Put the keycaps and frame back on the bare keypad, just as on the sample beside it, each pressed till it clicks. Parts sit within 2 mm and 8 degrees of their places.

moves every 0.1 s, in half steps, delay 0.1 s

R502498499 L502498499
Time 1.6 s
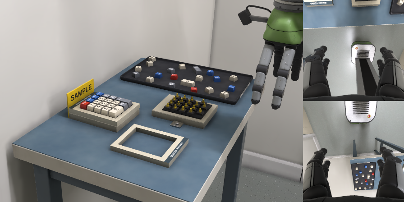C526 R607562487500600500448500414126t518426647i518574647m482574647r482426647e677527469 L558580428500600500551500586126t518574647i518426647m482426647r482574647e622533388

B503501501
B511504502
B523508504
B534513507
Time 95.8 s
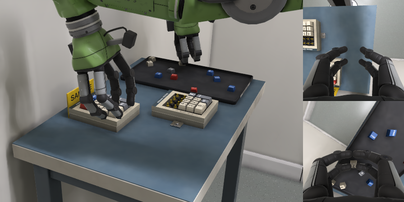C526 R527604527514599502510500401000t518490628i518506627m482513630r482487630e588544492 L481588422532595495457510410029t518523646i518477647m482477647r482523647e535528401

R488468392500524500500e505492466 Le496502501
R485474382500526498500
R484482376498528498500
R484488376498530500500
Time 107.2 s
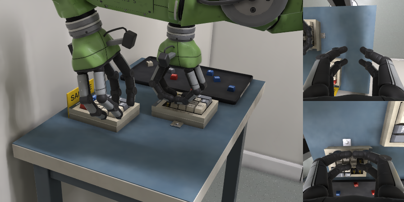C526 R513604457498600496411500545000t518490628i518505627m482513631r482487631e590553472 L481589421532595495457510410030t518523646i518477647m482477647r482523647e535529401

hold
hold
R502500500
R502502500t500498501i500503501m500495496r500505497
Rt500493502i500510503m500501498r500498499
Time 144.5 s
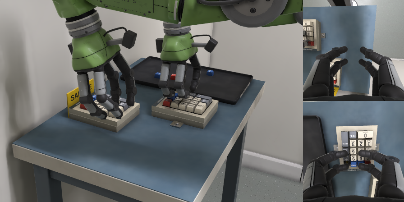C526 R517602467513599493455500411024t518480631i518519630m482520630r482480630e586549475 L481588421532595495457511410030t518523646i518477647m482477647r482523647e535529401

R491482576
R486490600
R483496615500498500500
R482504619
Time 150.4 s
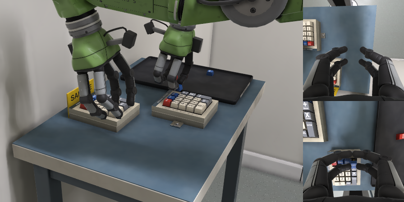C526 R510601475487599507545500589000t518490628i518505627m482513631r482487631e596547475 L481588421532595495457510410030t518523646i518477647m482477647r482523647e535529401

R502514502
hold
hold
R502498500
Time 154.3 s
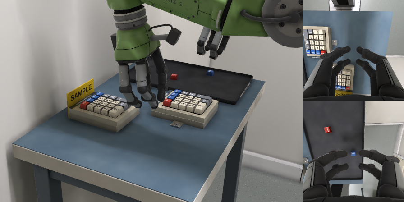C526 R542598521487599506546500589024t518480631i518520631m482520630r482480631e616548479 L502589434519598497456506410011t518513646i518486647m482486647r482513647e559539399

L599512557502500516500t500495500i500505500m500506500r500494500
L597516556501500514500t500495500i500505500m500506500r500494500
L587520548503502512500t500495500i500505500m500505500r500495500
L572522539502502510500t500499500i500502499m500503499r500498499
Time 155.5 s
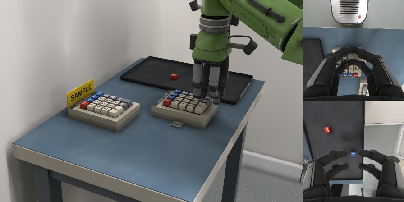C526 R541598521487599506546500589024t518480631i518520631m482520630r482480631e616548479 L530597451502600499455500411000t518505646i518495646m482495646r482505646e574550391

Lt500483486i500484501m500503498
Lt500470470i500482502m500505498r500495498
Lt500467465i500473505
Lt500480473i500473503m500506498
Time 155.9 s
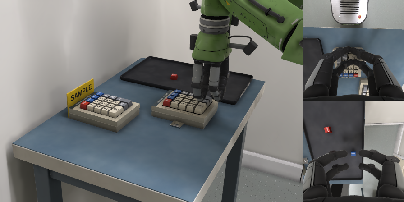C526 R541598521487599506546500589024t518480631i518520631m482520630r482480631e616548479 L530597452502600499455500411000t518485627i518480647m482494646r482506646e574550391

Lt500492486i500473502r500494498
Lt500497495i500473499
Lt500500496i500473496m500506498
Lt500500498i500473495
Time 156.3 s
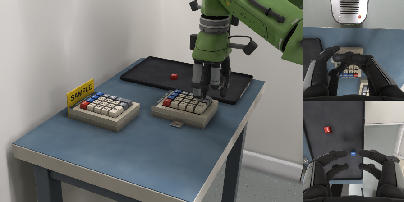C526 R541598521487599506546500589024t518480631i518520631m482520630r482480631e616548479 L531597451502600499455500411010t518471607i518445650m482494646r482506646e574550391

Lt500500496i500477493m500507498r500493498
Lt500500496i500483494
Lt500500497i500486495
hold
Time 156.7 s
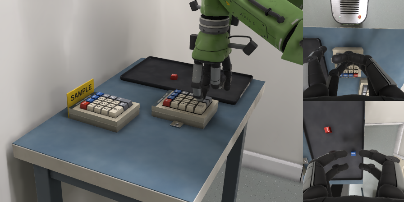C526 R541598521487599506546500589024t518480631i518520631m482520630r482480631e616548479 L530597452502600499455500411033t518471602i518422643m482494647r482506647e574550391

Li500492497
Li500494497
Lt500500501
L499500496
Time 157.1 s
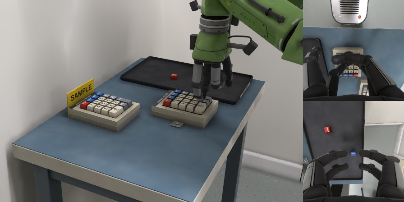C526 R541598521487599506546500589024t518480631i518520631m482520630r482480631e616548479 L531597451502600499455500411043t518471602i518412640m482494647r482506647e574550391

Lt500500501
Lt500500502
hold
hold
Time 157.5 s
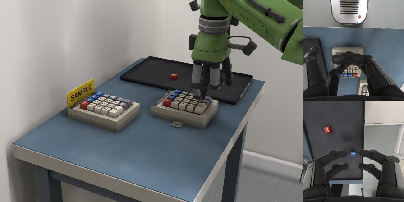C526 R541598521487599506546500589024t518480631i518520631m482520630r482480631e616548479 L530597451502600499455500411044t518471604i518411639m482494647r482506647e574550391

L504508499
L504520499t500500498
L505536497
L505544495t500500498
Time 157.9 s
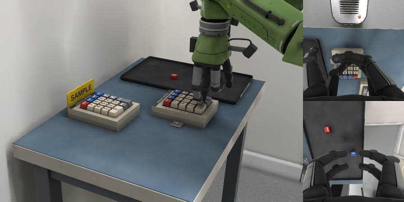C526 R541598521487599506546500589024t518480631i518520631m482520630r482480631e616548479 L530600451502600499455500411044t518471604i518411639m482494647r482506647e574551391

L506540492
L506532490
L503506495
R495502503 L502482502t500500501
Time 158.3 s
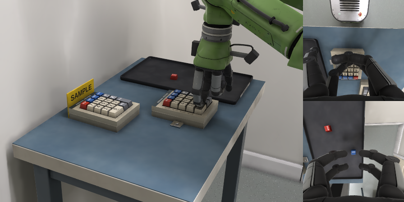C526 R542598521487599507546500589024t518480631i518520631m482520630r482480631e616548479 L531601451500600500454500411044t518471602i518411639m482494646r482506646e575551390

L512476524
L522482542t500500502
L524500532
L513514511t500500502
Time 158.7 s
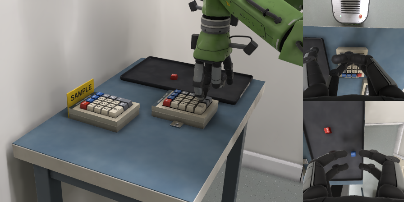C526 R541598522487599506546500589024t518480631i518520631m482520630r482480631e616548479 L534598457502600498455500411044t518471604i518411639m482494647r482506647e572550394

L505532497
L503544493t500500498
L504540491t500500497
L502532491
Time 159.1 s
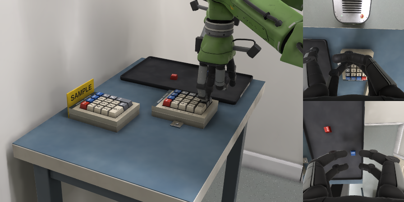C526 R542598521487599507546500589024t518480631i518520631m482520630r482480631e616548479 L534601458501600500455501411044t518471604i518411639m482494646r482506645e573552393

L501506494
L498482500
L499476521
L500482537t500500501
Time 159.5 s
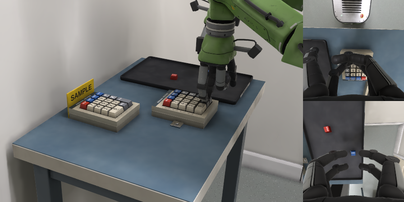C526 R541599522487599506546500589024t518480631i518520631m482520630r482480631e616548479 L534599458502600499455500411044t518471602i518411639m482494647r482506647e572551395

L504500528
L504514509t500500502
L505532497t500500502
L505544493
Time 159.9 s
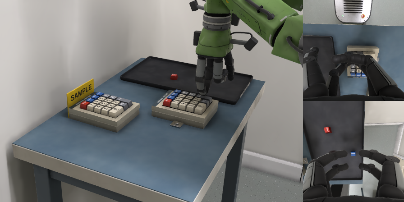C526 R542598522487599506546500589024t518480631i518520631m482520630r482480631e616548479 L534600463502600499455500411044t518471604i518411639m482494647r482506647e570551398

L504540491
L504532491t500500498
L501506494
L497482495
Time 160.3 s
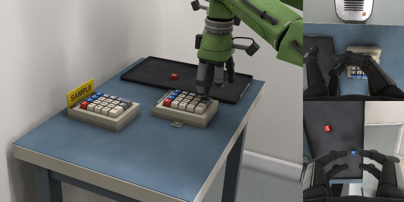C526 R542598521487599507546500589024t518480631i518520631m482520630r482480631e616548479 L534601463500600501455501411044t518471604i518411639m482494646r482506646e571552397

L483478488
L472482478
L481500478
L493512489t500500501
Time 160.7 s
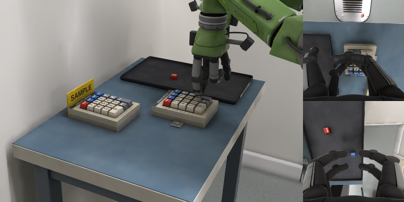C526 R541598522487599506546500589024t518480631i518520631m482520630r482480631e616548479 L530598460503600499455500411044t518471603i518411639m482494647r482506647e570551397

L503532495
L505544495t500500502
L506540492
L505532493
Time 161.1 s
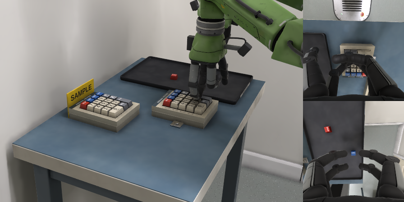C526 R542598521487599507546500589024t518480631i518520631m482520630r482480631e616548479 L530601460500600501455501411044t518471605i518411639m482494646r482506645e571552396

L501506496
L499480496t500500498
L490476484
L486484473t500500498
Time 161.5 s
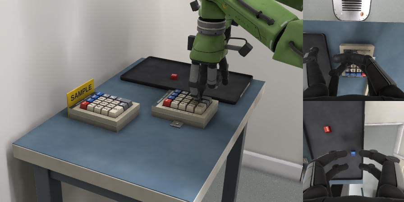C526 R541599522487599506546500589024t518480631i518520631m482520630r482480631e616548479 L529599459502600499455500411044t518471604i518411639m482494647r482506647e570551397

L492502473
L501514485
L503532495
L505544497t500500501
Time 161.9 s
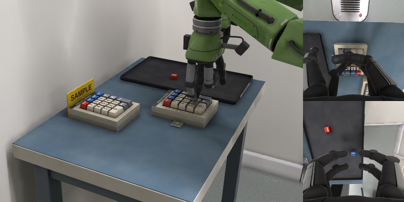C526 R542598521487599507546500589024t518480631i518520631m482520630r482480631e616548479 L528600455502600499455500411044t518471603i518411639m482494647r482506647e571551395

L505540493
L505532493t500500502
L501506496
L497480497
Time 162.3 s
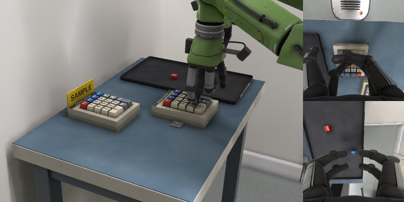C526 R542598521487599507546500589024t518480631i518520631m482520630r482480631e616548479 L528601455500600501455500411044t518471604i518411639m482494646r482506646e572552394

L490476484
L486484473t500500498
L494502473
L501514485
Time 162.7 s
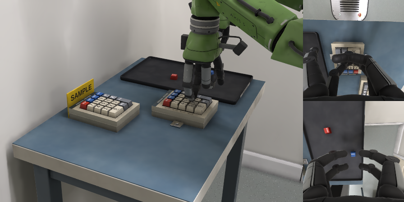C526 R541598522487599506546500589024t518480631i518520631m482520630r482480631e616548479 L525598452502600499455500411044t518471604i518411639m482494647r482506647e572551394

L503532495
L503544495
L505540493t500500501
hold
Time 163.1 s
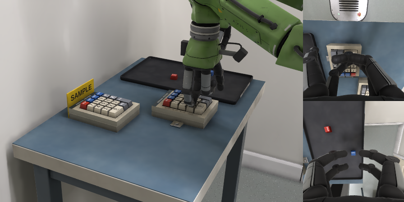C526 R542598521487599507546500589024t518480631i518520631m482520630r482480631e616548479 L526601451501600500455501411044t518471603i518411639m482494646r482506646e573552392

Lt500500502
hold
L503530493
L501506496
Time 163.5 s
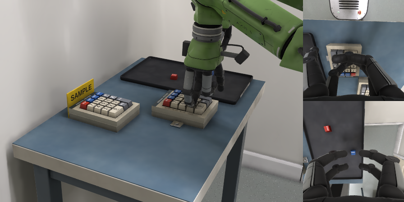C526 R542598521487599507546500589024t518480631i518520631m482520630r482480631e616548479 L526601451499600501455501411044t518471605i518411639m482494645r482506645e573552392

L496480501t500500498
L481476508
L471484515t500500498
L479502509
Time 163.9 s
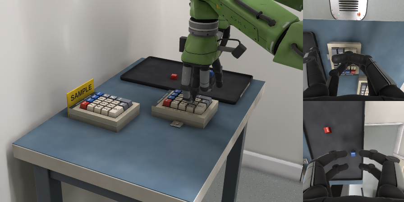C526 R541598522487599506546500589024t518480631i518520631m482520630r482480631e616548479 L522598453502600499455500411044t518471603i518411639m482494647r482506647e570551396

L495512503
L503530497
L506544492t500500501
L508540490
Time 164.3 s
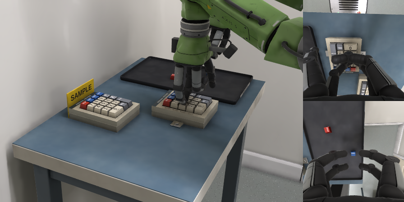C526 R542598521487599507546500589024t518480631i518520631m482520630r482480631e616548479 L521601454502600499455500411044t518471603i518411639m482494646r482506646e569552396

L506532492t500500502
L503506495
L502482500
L507476515
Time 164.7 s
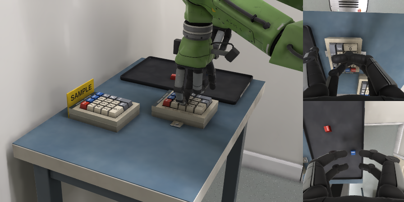C526 R542598521487599506546500589024t518480631i518520631m482520630r482480631e616548479 L521600453501600499455500411044t518471605i518411639m482494647r482506647e570551396

L517484529t500500498
L517500521
L510514506
L503532497
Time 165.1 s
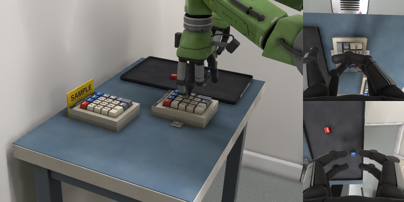C526 R542598521487599506546500589024t518480631i518520631m482520630r482480631e616548479 L523599457502600499455500411044t518471603i518411639m482494647r482506647e568551398

L503544495
L505540493t500500501
L502532491
L499506496
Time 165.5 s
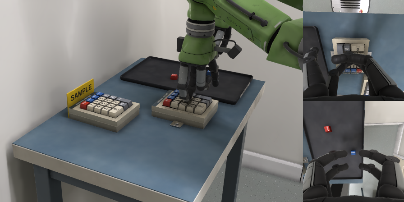C526 R542598521486599507546500589024t518480631i518520631m482520630r482480631e616548479 L524601458500600501455500411044t518471603i518411639m482494646r482506646e569552397

L500480500t500500502
L507476515
L514484527t500500501
L515502521
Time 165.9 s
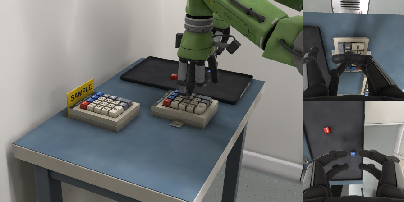C526 R541599522487599506546500589024t518480631i518520631m482520630r482480631e616548479 L524598460502600499455500411044t518471605i518411639m482494647r482506647e568551400

L510512508t500500498
L505532497t500500497
L505544493
L504540491
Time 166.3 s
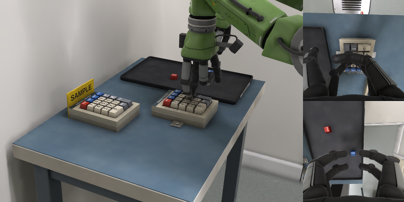C526 R542598521487599507546500589024t518480631i518520631m482520630r482480631e616548479 L526601462502600499455500411044t518471603i518411639m482494646r482506646e568552400

L502532491
L501506496t500500501
L500480500
L506476515t500500502
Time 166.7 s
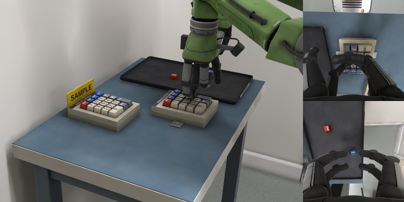C526 R542598521487599506546500589024t518480631i518520631m482520630r482480631e616548479 L526600462501600500455500411044t518471603i518411639m482494647r482506647e568552400

L515484529t500500502
L517502521
L510512506
L503532495
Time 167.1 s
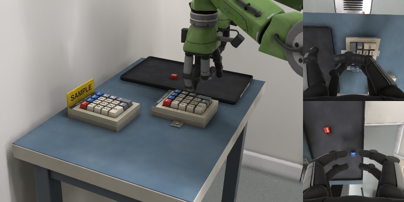C526 R541598522487599506546500589024t518480631i518520631m482520630r482480631e616548479 L528599466502600498455500411044t518471605i518411639m482494647r482506647e567551403

L503544493t500500498
L505540493
L503532493
L501506496
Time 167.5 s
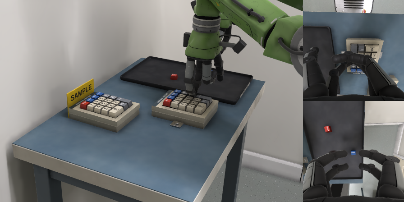C526 R542598521487599507546500589024t518480631i518520631m482520630r482480631e616548479 L528601466500600501455501411044t518471603i518411639m482494646r482507646e568552402

L496482499
L481476508
L471482515t500500501
L481500508
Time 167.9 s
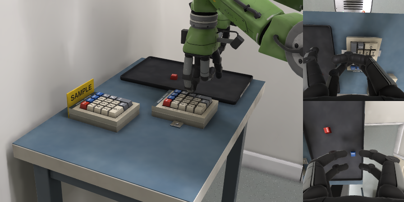C526 R541599522487599506546500589024t518480631i518520631m482520630r482480631e616548479 L525598467502600499455500411044t518470603i518411639m482494647r482506647e565551405

L496514501t500500502
L503532495
L505544493
L506540492
